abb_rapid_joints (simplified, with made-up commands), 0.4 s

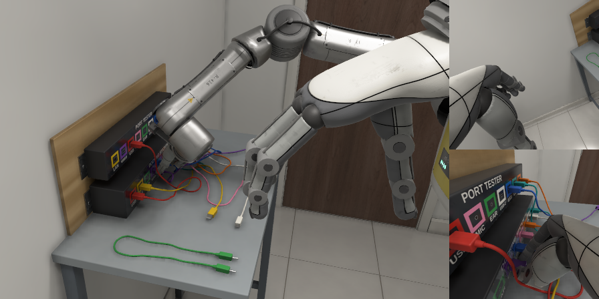R joints 102 28 -121 65 -101 81 -7, 761 -203 53, 56 -13 -82, -20 -98 2, 4, tips 16 37 134, 17 65 136, 7 48 68, -11 47 60. L joints 100 109 -66 109 -77 82 -154, 460 403 397, 0 0 -100, -100 0 0, 104, tips 9 10 133, 25 -112 135, 6 -113 135, -11 -113 131. Torso joints 674. Base. Camera 535 696 585, 6 -89 -46, -100 -8 4
T_ROB_R: MoveAbsJ [101.7,27.9,-120.8,65.3,-100.9,80.8,-7.4], v10, fine, tool0;
T_ROB_R: g_MoveTo 3.6;
T_ROB_R: Set_thumb [16.3,36.7,134.2];
T_ROB_R: Set_index [16.8,64.7,136.1];
T_ROB_R: Set_middle [7.3,48.4,67.8];
T_ROB_R: Set_ring [-10.8,47.1,60.2];
T_ROB_L: MoveAbsJ [100.4,109.0,-66.0,108.9,-77.4,82.2,-153.6], v10, fine, tool0;
T_ROB_L: g_MoveTo 103.7;
T_ROB_L: Set_thumb [8.8,9.9,133.1];
T_ROB_L: Set_index [24.9,-112.5,134.8];
T_ROB_L: Set_middle [6.5,-112.6,135.3];
T_ROB_L: Set_ring [-11.4,-113.2,131.3];
Set_torso [674.3];
Set_base [0.0,0.0,0.0];

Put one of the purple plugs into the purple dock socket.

T_ROB_R: MoveAbsJ [100.9,27.6,-120.9,63.2,-101.2,80.1,-8.6], v30, fine, tool0;
T_ROB_R: g_MoveTo 0.0;
T_ROB_R: Set_thumb [21.2,78.6,112.3];
T_ROB_R: Set_index [25.8,21.8,111.1];
T_ROB_R: Set_middle [7.2,48.2,67.5];
T_ROB_R: Set_ring [-10.8,47.1,60.3];
T_ROB_L: MoveAbsJ [100.4,108.7,-66.0,108.6,-77.5,82.2,-153.6], v10, fine, tool0;
Set_base [0.2,0.0,0.0];
